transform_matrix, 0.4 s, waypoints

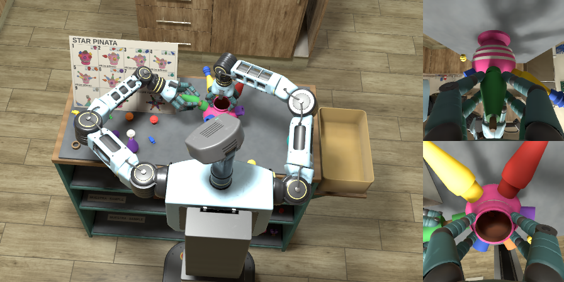R 487 4 1031, 1 0 -100, -18 -98 0, 53, tips 18 -35 130, 19 35 131, -19 35 131, -19 -34 130. L 497 115 1015, -9 -88 -46, 99 -10 0, 25, tips 19 20 130, 19 -21 131, -19 -21 130, -19 21 131. Base. Camera -635 45 2566, 53 -1 -85, 5 -100 4
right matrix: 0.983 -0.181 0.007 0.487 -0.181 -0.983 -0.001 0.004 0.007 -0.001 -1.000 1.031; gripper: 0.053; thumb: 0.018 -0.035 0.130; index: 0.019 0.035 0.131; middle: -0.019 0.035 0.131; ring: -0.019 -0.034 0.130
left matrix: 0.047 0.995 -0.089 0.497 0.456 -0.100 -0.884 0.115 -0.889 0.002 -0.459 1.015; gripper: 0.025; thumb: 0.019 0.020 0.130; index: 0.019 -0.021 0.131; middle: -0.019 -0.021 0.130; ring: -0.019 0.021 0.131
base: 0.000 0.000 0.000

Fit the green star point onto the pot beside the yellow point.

right matrix: 0.984 -0.180 0.006 0.488 -0.180 -0.984 -0.002 0.004 0.006 0.001 -1.000 1.026; gripper: 0.039; thumb: 0.018 -0.022 0.128; index: 0.021 0.013 0.126; middle: -0.017 0.013 0.126; ring: -0.017 -0.013 0.126
left matrix: 0.046 0.995 -0.089 0.497 0.456 -0.100 -0.884 0.108 -0.889 0.000 -0.459 1.012; gripper: 0.010; thumb: 0.018 0.010 0.127; index: 0.019 -0.002 0.124; middle: -0.019 -0.002 0.123; ring: -0.019 0.002 0.123
